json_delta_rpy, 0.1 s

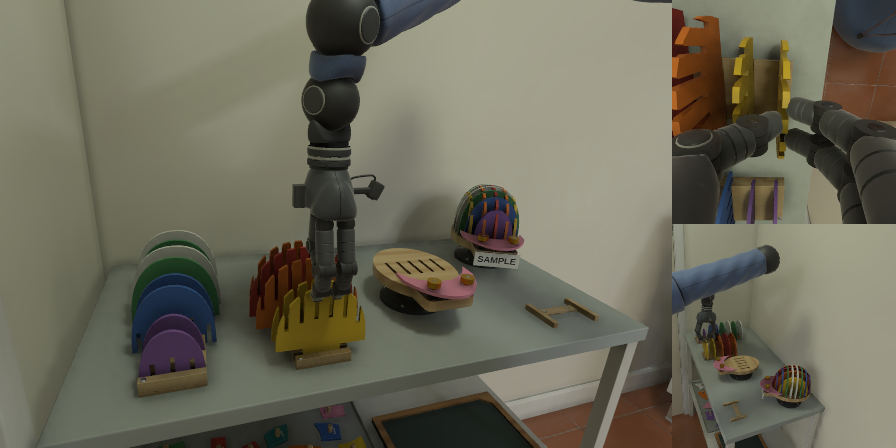R 632 22 934, -4 2 -100, -86 51 4, 0, tips 0 -11 176, 15 11 178, -15 11 178. Camera 266 432 1216, 62 -72 -32, -75 -66 5

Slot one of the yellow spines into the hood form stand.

{"arm": {"position": {"x": -0.4, "y": 0.4, "z": 6.2}}}
